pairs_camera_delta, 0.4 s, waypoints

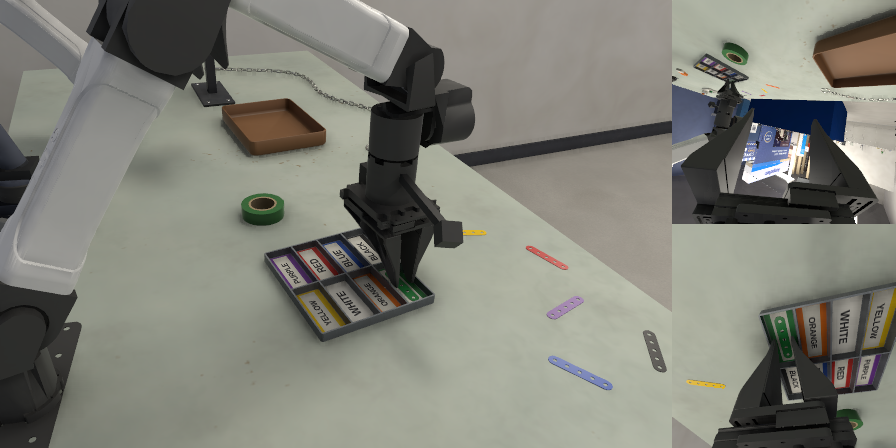R 81 62 651, -3 85 53, -88 22 -41, 19. L -203 -253 865, 70 70 10, 33 -44 84, 75. Camera 1210, 3 -85 -53

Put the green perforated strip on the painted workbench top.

R: position x=+0 y=+3 z=+2 rotation rx=+0.0 ry=+0.1 rz=+0.0 grip=-4 | L: position x=+0 y=+0 z=+0
